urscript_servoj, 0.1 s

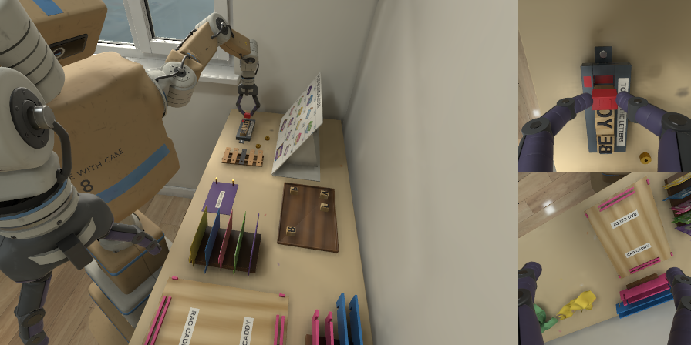R joints 150 -5 -130 67 -84 69 53, 388 -131 402, 0 0 -100, 0 100 0, 126, tips 0 -74 146, 0 74 147. L joints 60 121 -117 64 -43 36 -105, -101 745 69, 0 -1 -100, 86 51 0, 22, tips 0 20 145, 0 -19 146. Torso joints 494. Base. Camera 620 -137 737, -43 59 -68, 79 61 4
servoj([2.6110, -0.0846, -2.2727, 1.1760, -1.4639, 1.2074, 0.9260]) # right
rq_move(0) # right
set_thumb([0.000, -0.074, 0.146]) # right
set_index([0.000, 0.074, 0.147]) # right
servoj([1.0414, 2.1155, -2.0470, 1.1203, -0.7488, 0.6354, -1.8259]) # left
rq_move(210) # left
set_thumb([0.000, 0.020, 0.145]) # left
set_index([0.000, -0.019, 0.146]) # left
set_torso([0.494])
set_base([0.000, 0.000, 0.0000])

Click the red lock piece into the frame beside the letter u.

servoj([2.6120, -0.0854, -2.2746, 1.1759, -1.4640, 1.2092, 0.9245]) # right
servoj([1.1082, 2.0871, -2.1510, 1.0611, -0.6951, 0.6460, -1.8463]) # left
rq_move(239) # left
set_thumb([0.000, 0.007, 0.141]) # left
set_index([0.000, -0.001, 0.139]) # left
set_base([0.000, 0.000, -0.0003])
